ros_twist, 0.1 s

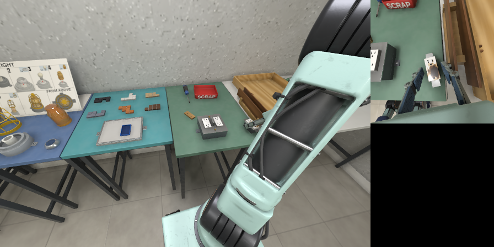R 378 -361 47, 53 6 -85, 11 -99 0, 56. Base. Camera -2 114 550, 68 -18 -71, -26 -97 0

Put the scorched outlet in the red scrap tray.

twist: {linear: {x: -0.006, y: -0.007, z: -0.008}, angular: {x: 0.00, y: 0.00, z: 0.00}}
gripper: {position: 0.056}
cmd_vel: {linear: {x: 0.000, y: 0.000}, angular: {z: 0.00}}
